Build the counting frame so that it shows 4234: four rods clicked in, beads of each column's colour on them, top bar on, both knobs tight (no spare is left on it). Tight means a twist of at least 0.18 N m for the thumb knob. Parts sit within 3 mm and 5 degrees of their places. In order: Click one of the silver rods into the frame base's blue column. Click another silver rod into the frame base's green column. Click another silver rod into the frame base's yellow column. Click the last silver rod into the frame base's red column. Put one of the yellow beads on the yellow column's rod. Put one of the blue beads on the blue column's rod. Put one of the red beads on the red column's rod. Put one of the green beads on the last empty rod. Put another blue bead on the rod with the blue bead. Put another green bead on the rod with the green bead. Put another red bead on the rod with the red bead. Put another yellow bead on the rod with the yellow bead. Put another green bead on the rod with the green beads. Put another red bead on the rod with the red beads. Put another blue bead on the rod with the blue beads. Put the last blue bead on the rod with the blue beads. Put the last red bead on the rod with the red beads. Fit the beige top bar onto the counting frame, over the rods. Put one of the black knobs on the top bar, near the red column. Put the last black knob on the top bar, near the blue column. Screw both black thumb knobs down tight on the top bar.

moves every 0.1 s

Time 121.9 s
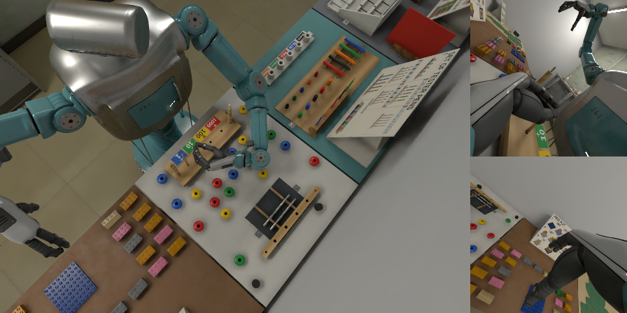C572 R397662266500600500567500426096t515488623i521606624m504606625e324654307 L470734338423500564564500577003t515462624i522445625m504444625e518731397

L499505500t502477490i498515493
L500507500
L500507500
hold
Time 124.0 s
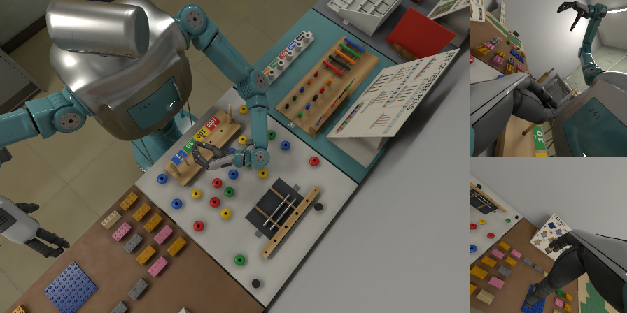C572 R397662266500600500567500426096t515488623i521606624m504606625e324654307 L470733339423500564564500577004t515462625i521444625m504444625e519730397

L500493500
L500487500t500486495m500505498
L500484500
L500486500
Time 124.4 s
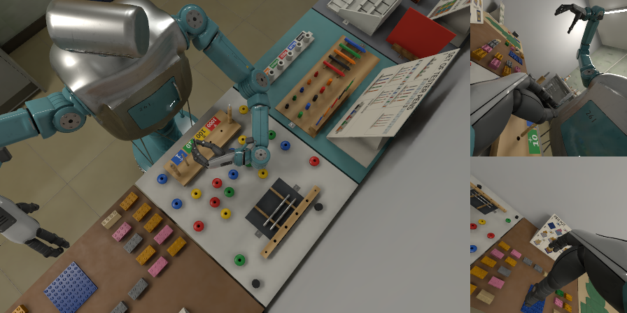C572 R397662266500600500567500426096t515488623i521606624m504606625e324654307 L469728339423500564564500577003t515462624i521444625m504444625e520729397

L500492500
L500497500
hold
hold
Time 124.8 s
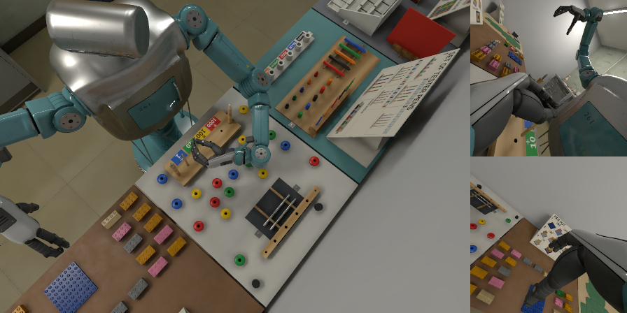C572 R397662266500600500567500426096t515488623i521606624m504606625e324654307 L469726339423500564564500577003t515462624i521444625m504444625e521728398

L501504500500500501500
L502508500
L501509500
L501508500
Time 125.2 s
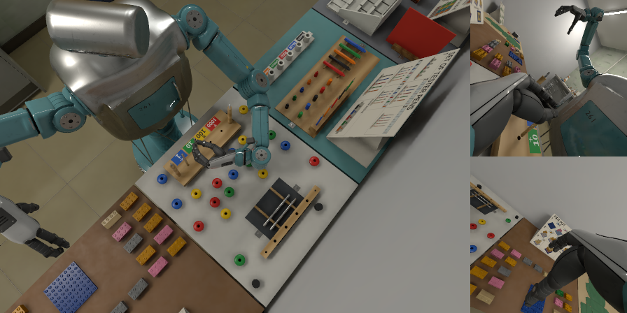C572 R397662266500600500567500426096t515488623i521606624m504606625e324654307 L470729338423499564564500577003t515462624i521444625m504444625e520729397

L500505500
hold
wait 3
L501501500
L501502500
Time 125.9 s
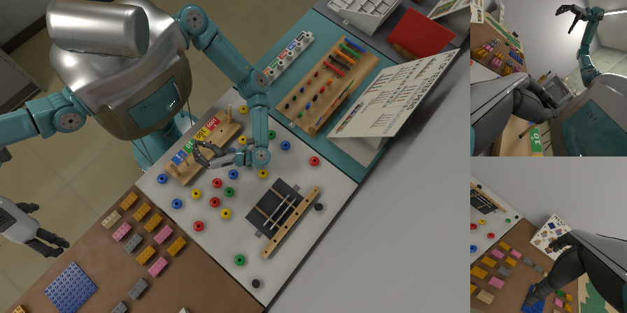C572 R397662266500600500567500426096t515488623i521606624m504606625e324654307 L470730338423499564564500577003t515462624i521444625m504444625e519730397

L500502500
L500502500
L500502500
L500502500
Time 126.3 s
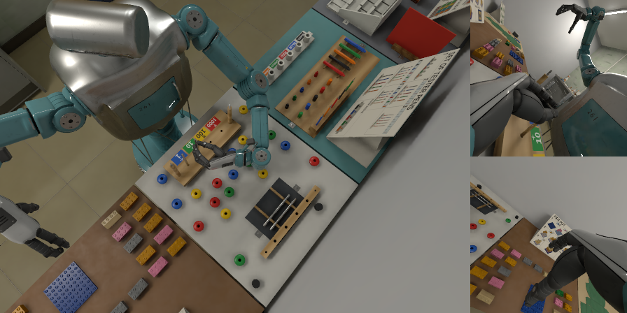C572 R397662266500600500567500426096t515488623i521606624m504606625e324654307 L470731338423499564564500577003t515462624i521444625m504444625e519730397

L500502500
hold
hold
hold
L500503500t501480492i499514494m501508496
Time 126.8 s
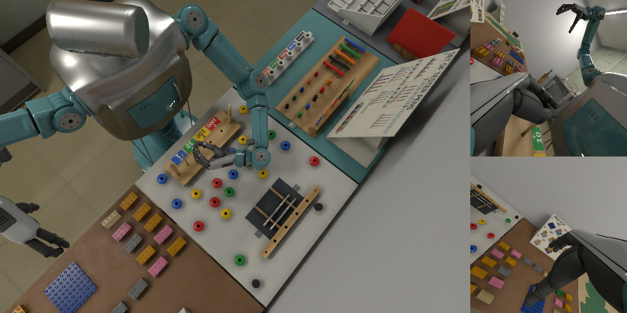C572 R397662266500600500567500426096t515488623i521606624m504606625e324654307 L470731338423499564564500577003t515462624i521444625m504444625e519730397

L500506500t502473488i499518491m501511494
L500508500i499519491
L500509500i498518492
L500512500t502472487m500510495
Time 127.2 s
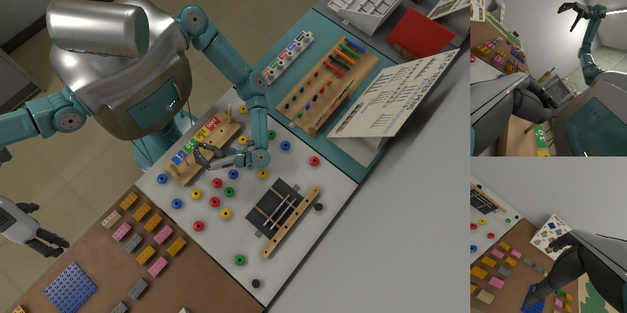C572 R397662266500600500567500426096t515488623i521606624m504606625e324654307 L470734338423499564564500577002t515462624i520445625m505445625e518731397

L500513500
L500512500
hold
L501508500t500472487m501509496
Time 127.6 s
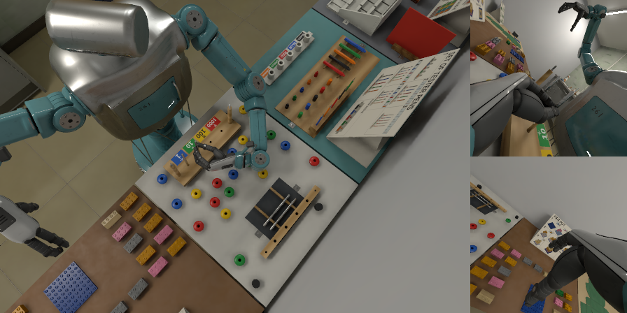C572 R396662266500600500567500426096t515488623i521606624m504606625e324654307 L470736338423499564564502577002t519461624i518445625m504444625e517732396

hold
hold
hold
L501503500t498475489i502516493m500508496
L501500500t497481492i502512495m499506497
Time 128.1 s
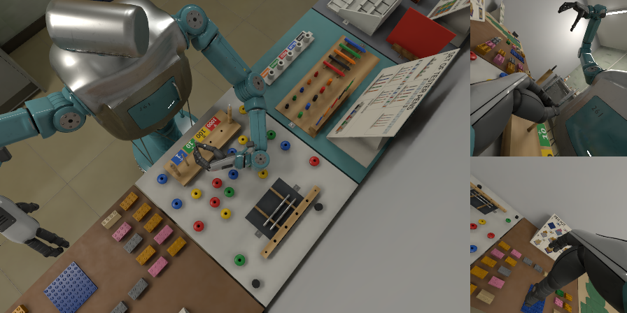C572 R396663266500600500567500426096t515488623i521606624m504606625e324654307 L470736338423499564564502577002t520461624i518445625m505444625e517732396

L501500500t497486495i502509497m499505498
L500499500t497489496i501507497m500504498
L500498500t497491497i501506498m500503499
L500496500t497492498i501505499
